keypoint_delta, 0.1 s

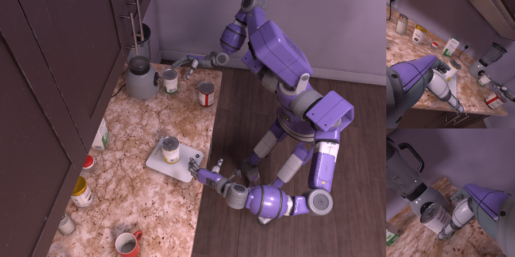R -62 1287 1305, -74 37 -56, -61 0 79, 96, tips 15 -9 124, 21 102 125, 4 104 125, -12 104 122. L 53 1230 736, 0 39 92, 100 0 0, 96, tips 15 13 123, 21 -106 124, 4 -106 126, -13 -107 122. Camera 1377, 0 81 59, 100 0 0

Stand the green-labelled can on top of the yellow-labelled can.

R469516477496500505503500495t500505500i500495500m500495500r500495500 L499500500t500500500i500500501
